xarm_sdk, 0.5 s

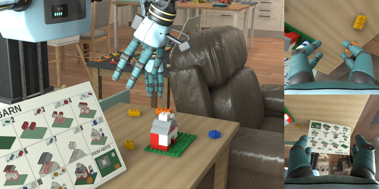R 530 -235 381, -39 -4 -92, 10 -99 0, 112, tips 19 -66 131, 19 66 131, -19 66 131, -19 -66 131. L 249 340 138, 1 0 -100, -66 76 -1, 50, tips 19 33 131, 19 -33 131, -19 -32 131, -19 33 131. Base. Camera 1029 -1032 626, -50 81 -30, 85 52 1
right.set_servo_cartesian([530.4, -234.7, 381.0, -179.7, 23.1, 6.1])
right.set_gripper_position(850)
right.move_thumb(18.6, -65.9, 131.2)
right.move_index(18.6, 65.7, 131.2)
right.move_middle(-18.6, 65.8, 131.2)
right.move_ring(-18.6, -65.7, 131.2)
left.set_servo_cartesian([248.9, 340.0, 138.4, -179.7, 0.4, -139.0])
left.set_gripper_position(378)
left.move_thumb(18.7, 33.0, 130.9)
left.move_index(18.6, -32.8, 131.1)
left.move_middle(-18.6, -32.4, 131.3)
left.move_ring(-18.6, 32.7, 131.3)
base.move(0.0, 0.0, 0.0)

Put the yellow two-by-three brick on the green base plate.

right.set_servo_cartesian([530.3, -234.9, 380.8, -179.7, 23.1, 6.1])
right.move_middle(-18.6, 65.7, 131.2)
left.set_servo_cartesian([131.7, 388.5, 105.4, -180.4, 0.3, -148.7])
left.move_thumb(18.7, 33.3, 131.6)
left.move_index(18.6, -32.7, 130.8)
left.move_middle(-18.6, -32.7, 131.3)
left.move_ring(-18.6, 32.7, 131.4)
base.move(-0.1, -0.1, 0.0)
